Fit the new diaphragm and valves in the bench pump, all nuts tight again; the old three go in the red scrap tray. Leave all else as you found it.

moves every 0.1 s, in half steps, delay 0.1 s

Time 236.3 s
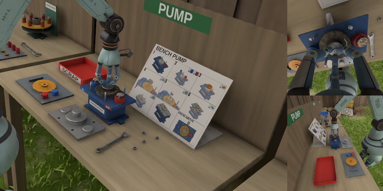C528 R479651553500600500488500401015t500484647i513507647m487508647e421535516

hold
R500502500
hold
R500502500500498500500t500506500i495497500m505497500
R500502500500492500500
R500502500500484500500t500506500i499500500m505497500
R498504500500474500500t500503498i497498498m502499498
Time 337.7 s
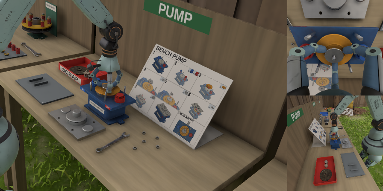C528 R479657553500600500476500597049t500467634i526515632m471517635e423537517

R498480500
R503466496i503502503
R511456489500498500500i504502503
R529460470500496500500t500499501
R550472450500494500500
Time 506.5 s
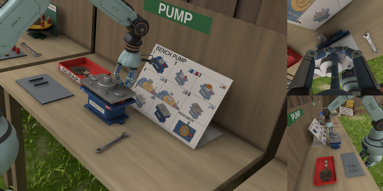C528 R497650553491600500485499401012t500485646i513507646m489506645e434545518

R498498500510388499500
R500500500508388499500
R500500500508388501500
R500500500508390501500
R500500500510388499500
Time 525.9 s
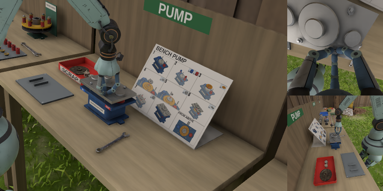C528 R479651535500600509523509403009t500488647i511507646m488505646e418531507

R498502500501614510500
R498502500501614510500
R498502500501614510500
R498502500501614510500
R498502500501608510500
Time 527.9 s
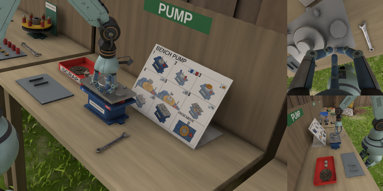C528 R479649535500600509501509400014t500485647i513508646m486506646e416530506

R500500500499388490500
R500500500499390490500m501500500
R500500500499388490500
R500500500499388490500
R500500500499388490500
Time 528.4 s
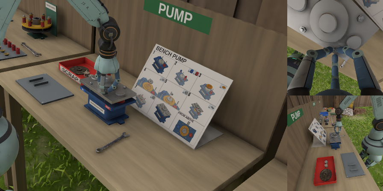C528 R479649535501600509592503460015t500485647i513508646m486507647e416530506

R500500500499388490500
R500500500497388490500
R500500500497390490500
R500500500499390492500
R500500500499386492500
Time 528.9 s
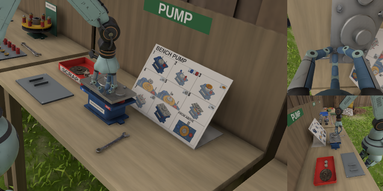C528 R479649535500600509586495551015t500485647i513508646m487507647e416530506

R500500500499390490500
R500500500499388490500
R500500500499388490500
R500502500499390490500
R500504500499390490500
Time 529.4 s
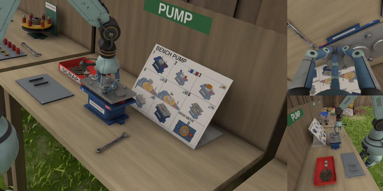C528 R479649535500600509499491600015t500485647i513508646m487507647e416530506

R500506500499388490500
R500506502499392490500
R500508502499418492500
R500510500500450496500
R500508500500476498500
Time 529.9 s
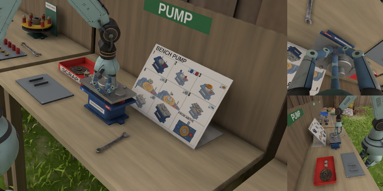C528 R479651535500600509419495559014t500485647i513508646m487505646e417531506

Rm500503501
Rm499504501
hold
Rt500506500i497498501m504501501
R498506500498508502500
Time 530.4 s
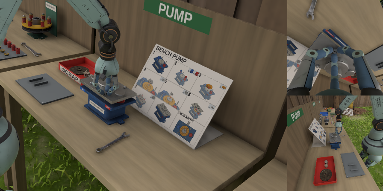C528 R479651535501600510417495556013t500486647i513507646m487505646e417531506

R498506500498516502500i496498500m505500500
R498506500498526502500t500503498i498499498m503500498
R496506500498540504500t500505497i494496496m506496496
R496506500499570508500
R498504500501598510500i494498497
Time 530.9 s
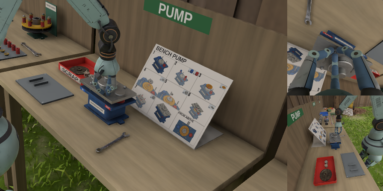C528 R479651535501600509441493581009t500488647i512506646m489505646e417531507

R498504500501610510500
R498504500501614512500
R498504500501614512500
R498504500501614510500
R498504502501614510500
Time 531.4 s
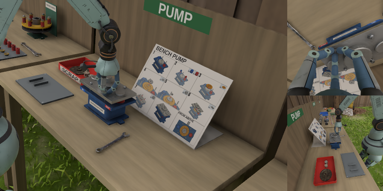C528 R479651535501600508539492592009t500489646i511507646m489505646e417531507

R498504502501614510500
R498504502501612510500
R498504502503614510500
R500506502501614510500i495502499m505494497
R500506502501616512500
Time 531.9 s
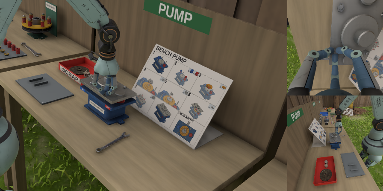C528 R479651535500600508600499502008t500488647i511506646m489505646e417531507

R500504500501614512500
R500504500501614510500i495499498
R500504500501614510500
R500504500501614510500
R500504500501614510500
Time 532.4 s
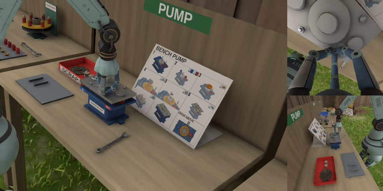C528 R479651535500600509560507420009t500488647i511507646m489504646e418531507

R500504500501614510500
R500504500501614510500
R498504500501614510500
R498504500501614510500
R500504500501612510500
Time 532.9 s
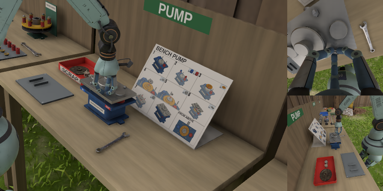C528 R479651535500600509452508413009t500488647i511507646m488504646e417531507

R500504500501614510500
R498504500501608510500
R498504500501568506500
hold
hold
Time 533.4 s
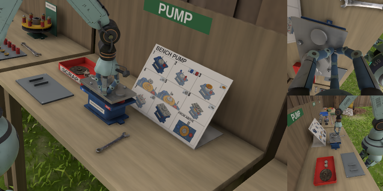C528 R479651535501600509410504456009t500488647i510507646m488504646e417531507

Ri496499499m507497497
R498502500t500504498i497499499m505498498
R498498500500496500500t500501499i499500499m502499499
R498492498500482500500t500499500i501500500m499500500
R500492498500444496500t500498500i502501500m497501500
R500494500499410492500t500498500
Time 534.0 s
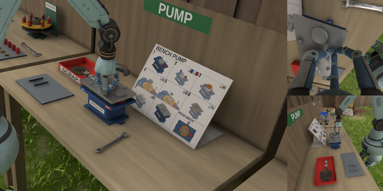C528 R479650535500600509421505439010t500487647i511507646m488504646e417530506

R500496500499392490500t500497500i501500500m498502500
R500496500499390490500m500502500
R500496500499388490500t500499499i500500501m500502500
R500498500499388490500i501500501
R500500500499390490500t500501500m500501500
